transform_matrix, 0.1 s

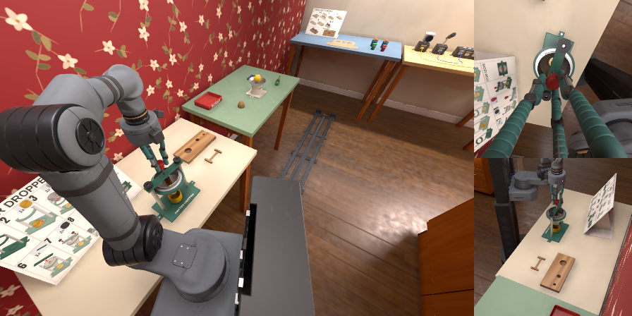R 290 -288 257, 1 0 -100, -81 -59 -1, 30. Base. Camera -48 90 757, 9 -66 -74, -99 -14 0
matrix: 0.587 -0.810 0.014 0.290 -0.810 -0.587 0.001 -0.288 0.008 -0.012 -1.000 0.257; gripper: 0.030
base: 0.000 0.000 0.000

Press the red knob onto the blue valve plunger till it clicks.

matrix: 0.586 -0.810 0.014 0.289 -0.811 -0.586 0.003 -0.287 0.006 -0.013 -1.000 0.258; gripper: 0.020
